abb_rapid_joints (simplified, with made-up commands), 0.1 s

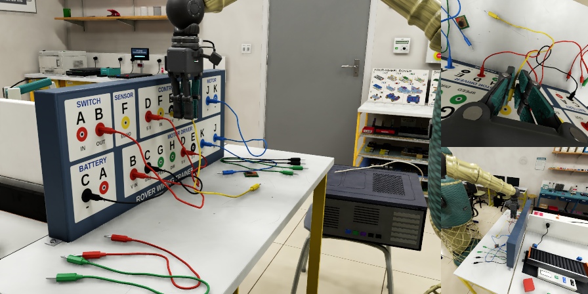R joints 129 14 52 97 -52 -64 61, 726 51 1067, 0 0 -100, 0 100 0, 12. Torso joints 636. Camera 224 888 1233, 42 -87 -25, -90 -44 1
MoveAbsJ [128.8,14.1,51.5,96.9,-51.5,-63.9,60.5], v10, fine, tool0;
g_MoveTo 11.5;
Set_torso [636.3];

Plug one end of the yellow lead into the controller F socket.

MoveAbsJ [128.4,13.8,51.5,95.7,-51.2,-64.4,59.6], v50, fine, tool0;
g_MoveTo 0.0;
